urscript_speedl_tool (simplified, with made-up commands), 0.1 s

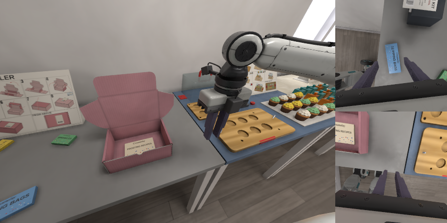R 153 293 264, 0 100 -1, 96 0 29, 26. L -482 330 88, -16 98 -12, -55 1 83, 85. Base. Camera 440, 0 60 80, 100 0 0

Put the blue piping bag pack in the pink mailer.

right: speedl(in_tool([0.000, 0.000, 0.000, 0.00, 0.00, 0.00]), a=5)
right: rq_move(203)
left: speedl(in_tool([-0.010, 0.034, 0.209, 0.00, 0.00, 0.00]), a=5)
left: rq_move(86)
set_base([0.000, 0.000, 0.00])
